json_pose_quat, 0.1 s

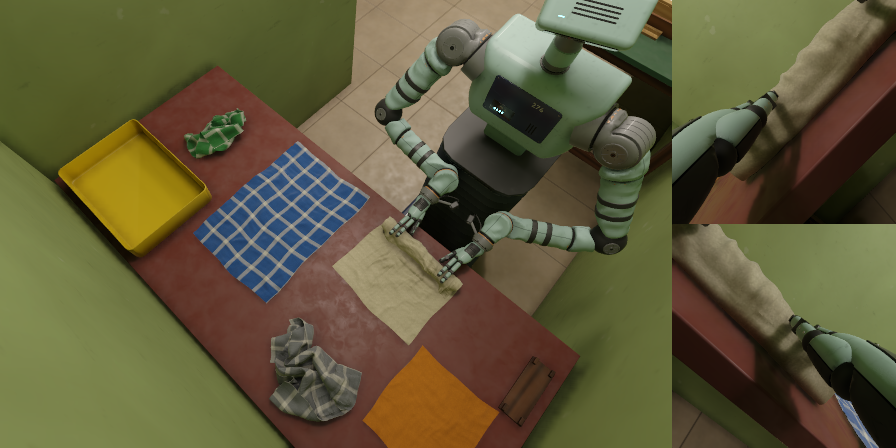R 387 -60 -9, 47 -4 -88, 88 -7 47, 25, tips 47 87 63, 23 121 81, 3 129 86. L 401 131 -10, 48 -4 -88, -88 7 -48, 25, tips 46 -87 62, 22 -121 80, 3 -129 85. Base. Camera 927 111 1178, -30 -27 -91, -68 73 1
{"right": {"position": [0.387, -0.060, -0.009], "rotation": [0.179, 0.712, 0.659, 0.165], "gripper": 0.025, "thumb": [0.047, 0.087, 0.063], "index": [0.023, 0.121, 0.081], "middle": [0.003, 0.129, 0.086]}, "left": {"position": [0.401, 0.131, -0.010], "rotation": [0.166, -0.659, 0.711, -0.181], "gripper": 0.025, "thumb": [0.046, -0.087, 0.062], "index": [0.022, -0.121, 0.080], "middle": [0.003, -0.129, 0.085]}, "base": [0.000, 0.000, 0.000]}

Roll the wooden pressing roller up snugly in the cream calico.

{"right": {"position": [0.393, -0.060, -0.011], "rotation": [0.175, 0.712, 0.660, 0.162], "gripper": 0.022, "index": [0.023, 0.115, 0.087]}, "left": {"position": [0.406, 0.130, -0.012], "rotation": [0.164, -0.659, 0.712, -0.178], "gripper": 0.023, "index": [0.022, -0.116, 0.086]}}
